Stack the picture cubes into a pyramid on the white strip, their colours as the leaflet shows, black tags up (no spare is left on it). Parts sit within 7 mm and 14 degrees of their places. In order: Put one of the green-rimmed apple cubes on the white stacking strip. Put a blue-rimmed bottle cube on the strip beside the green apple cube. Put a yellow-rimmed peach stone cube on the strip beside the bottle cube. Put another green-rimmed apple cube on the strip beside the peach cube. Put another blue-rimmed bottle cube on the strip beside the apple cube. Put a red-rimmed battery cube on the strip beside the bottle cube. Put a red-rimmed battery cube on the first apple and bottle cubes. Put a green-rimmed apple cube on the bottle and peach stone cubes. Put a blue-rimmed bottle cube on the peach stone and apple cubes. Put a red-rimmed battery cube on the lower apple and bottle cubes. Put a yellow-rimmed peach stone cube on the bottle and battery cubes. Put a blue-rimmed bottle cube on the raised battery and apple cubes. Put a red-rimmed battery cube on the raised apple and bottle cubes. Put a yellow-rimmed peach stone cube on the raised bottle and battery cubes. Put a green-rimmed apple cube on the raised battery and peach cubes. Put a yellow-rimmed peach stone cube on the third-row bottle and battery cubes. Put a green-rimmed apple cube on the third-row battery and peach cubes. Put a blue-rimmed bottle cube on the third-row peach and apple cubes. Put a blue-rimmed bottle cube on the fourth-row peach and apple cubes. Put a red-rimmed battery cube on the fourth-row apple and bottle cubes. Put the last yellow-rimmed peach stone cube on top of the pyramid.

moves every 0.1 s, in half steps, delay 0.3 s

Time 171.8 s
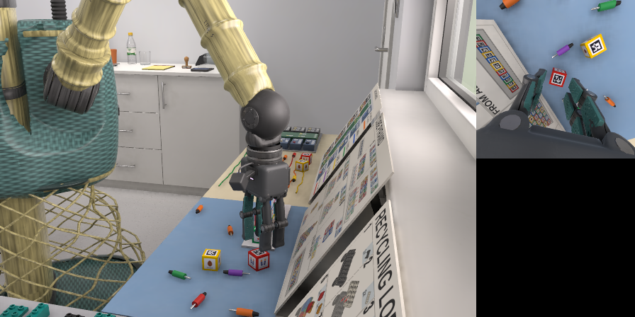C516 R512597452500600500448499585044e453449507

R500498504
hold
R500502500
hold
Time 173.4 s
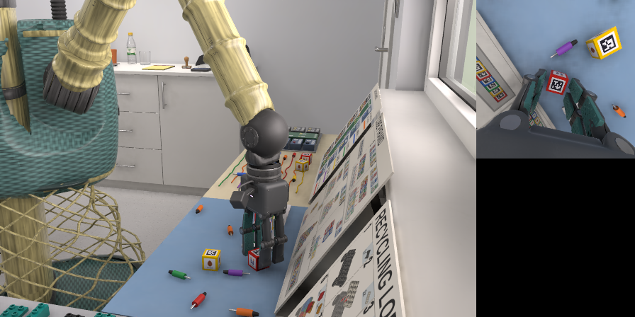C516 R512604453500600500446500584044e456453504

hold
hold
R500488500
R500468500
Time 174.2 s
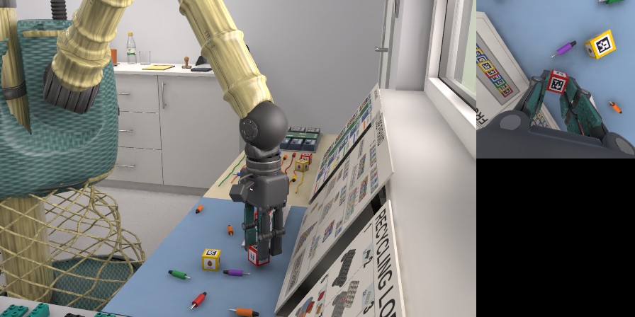C516 R512598452501600500446500584029e453449507

R504406526498492502500e501462574
R505422538498484502500e499468568
R508440554500476502500e503472570
R512460563502472500500e494474563
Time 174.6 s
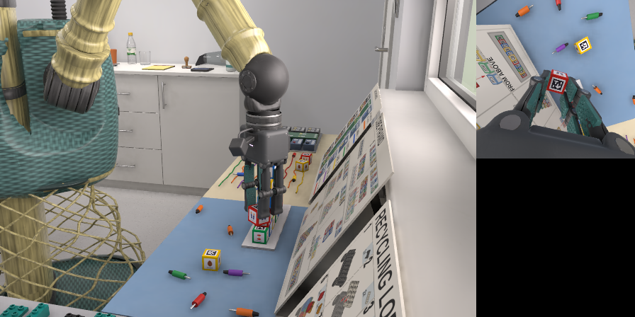C516 R512578454500600500445500584029e449440517

R513474575502468500500e483476545
R510478582500466500500e479476538
R512482583500464500500e492480551
R514488585502464502500e496484552
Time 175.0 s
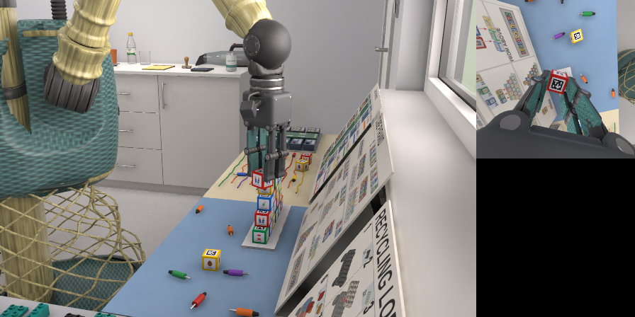C516 R514567467500600500430500572029e449433533

R514490585502466502500e487484539
R512488579500466500500e478484528
R509490576500468500500e477486520
R511494569502470500500e481488515
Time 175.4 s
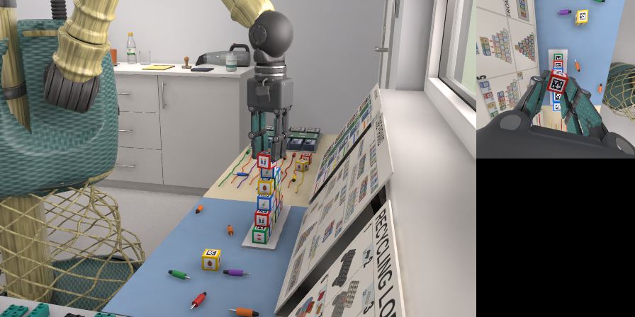C516 R517563486500600500413500550029e446429544

R508508550502480500500
R504516524502490500500
R501512508
R500504502
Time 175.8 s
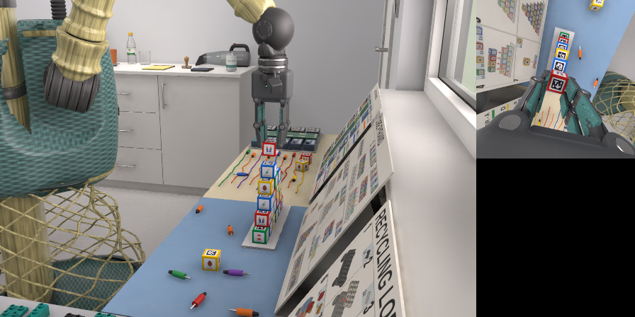C516 R519562501500600500404500528029e442426550

hold
hold
hold
R498500498
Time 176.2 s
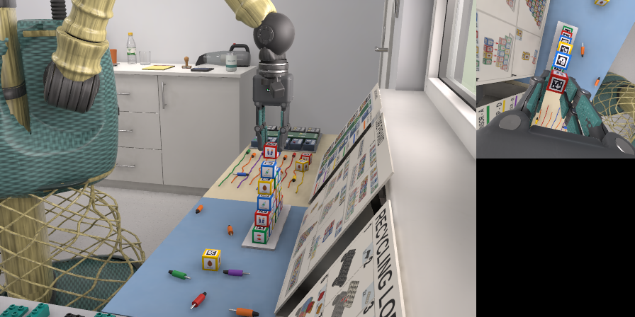C516 R520564503500600500403500526029e442426549

R498500498
R498500496
hold
hold
hold
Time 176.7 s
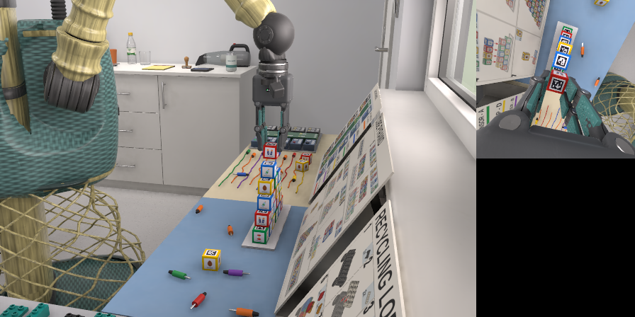C516 R520564503500600500403500526029e442426549

R500518504
R502534506498498500500
R502536504
R500526502
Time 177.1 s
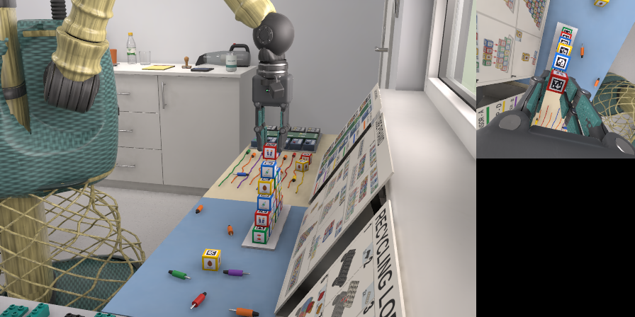C516 R519564502500600500403500526029e442426549

R498516500
R500510500500500500515
R500506502
R500502504
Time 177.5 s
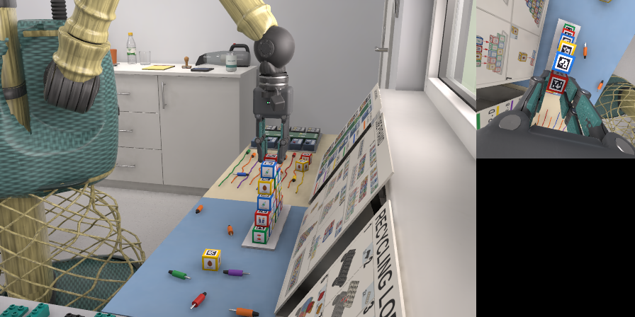C516 R520571503500600500403500525029e447428547

hold
R500498500
hold
hold
